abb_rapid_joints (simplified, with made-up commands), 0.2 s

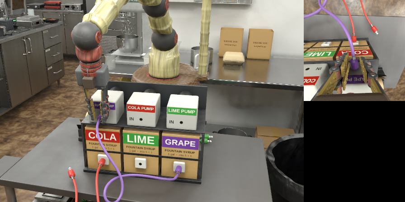R joints 3 38 14 63 -2 76 -10, 713 -43 245, -20 -2 -98, 13 -99 -1, 28. Torso joints 293. Base. Camera 1604 412 697, -89 -27 -38, -29 96 0
MoveAbsJ [3.0,37.6,14.4,62.8,-1.7,76.4,-9.8], v10, fine, tool0;
g_MoveTo 28.2;
Set_torso [293.3];
Set_base [0.0,0.0,0.0];

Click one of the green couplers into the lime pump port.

MoveAbsJ [2.6,38.1,12.5,60.4,-2.0,79.6,-12.3], v200, fine, tool0;
Set_base [-0.2,0.0,0.0];
